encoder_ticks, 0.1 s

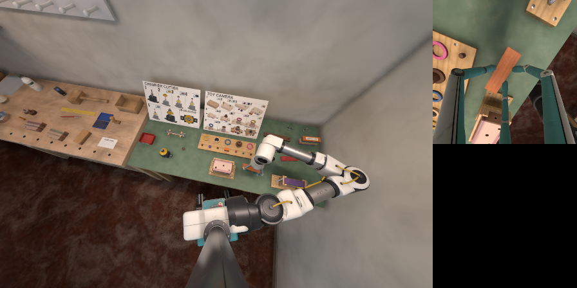R joints 82 85 -86 141 -95 88 83, 266 -275 928, 0 0 -100, -89 45 0, 41, tips 0 -30 200, 21 13 199, -22 13 199. Torso joints 359. Base. Head -8 66. Camera 62 -18 1862, 41 -5 -91, -13 -99 -1
2984,3013,1075,3652,970,3047,2991,41,0,-30,200,21,13,199,-22,13,199,359,0,0,2048,1961,2794

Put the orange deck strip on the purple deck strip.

3040,3096,1147,3629,1075,3119,2881,25,0,-20,197,14,8,197,-15,8,197,359,0,0,2048,1960,2794
